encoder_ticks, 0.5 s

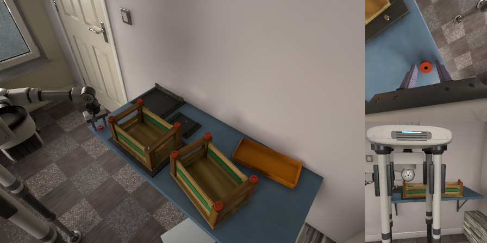R joints -90 87 102 127 100 83 68, 575 169 8, 0 0 -100, -96 27 0, 46. Torso joints 618. Base. Camera 243 -721 873, 54 46 -70, 65 -76 1
1020,3033,3206,3493,3183,2990,2824,46,618,0,0,2048

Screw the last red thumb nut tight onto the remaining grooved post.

1020,3033,3206,3493,3183,2990,2824,0,618,0,0,2048
